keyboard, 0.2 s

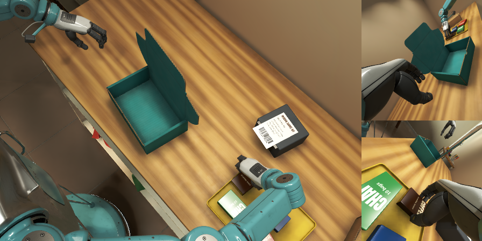R 190 1047 305, 11 99 8, -61 0 80, 49, tips 16 16 125, 21 80 126, 4 80 125. L -287 905 688, 26 97 -1, -97 26 3, 40, tips 15 -19 125, 21 -74 125, 4 -75 125. Base. Camera 1858, -1 90 43, 100 2 0

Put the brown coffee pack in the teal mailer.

R> d1 r22 x15 index 0 0 -1
